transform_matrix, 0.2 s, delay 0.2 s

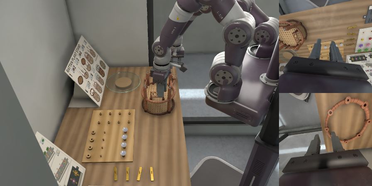R 527 -164 119, -1 0 -100, 75 67 -1, 36. L 292 272 309, -1 0 -100, -34 94 0, 29. Base. Camera -238 949 1010, 54 -55 -63, -74 -67 -5
right matrix: -0.666 0.746 -0.011 0.527 0.746 0.666 0.005 -0.164 0.011 -0.005 -1.000 0.119; gripper: 0.036
left matrix: -0.941 -0.339 -0.005 0.292 -0.339 0.941 0.002 0.272 0.004 0.004 -1.000 0.309; gripper: 0.029
base: 0.000 0.000 0.000

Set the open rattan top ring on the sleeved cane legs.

right matrix: -0.672 0.741 0.005 0.537 0.741 0.672 0.004 -0.169 0.000 0.006 -1.000 0.073; gripper: 0.039
left matrix: -0.941 -0.339 -0.007 0.292 -0.339 0.941 0.002 0.272 0.006 0.004 -1.000 0.309
base: 0.000 0.000 0.001
